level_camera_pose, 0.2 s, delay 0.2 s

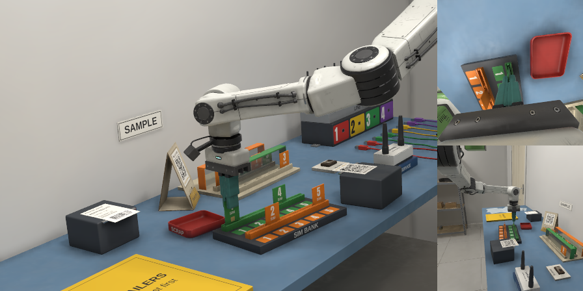R -16 526 1530, 0 100 0, -68 0 73, 2. Base. Camera 607, -2 25 97, 100 8 0
R496631632500600500432500573002 B500500500

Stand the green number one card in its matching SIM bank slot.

R496634632500600500432500573000
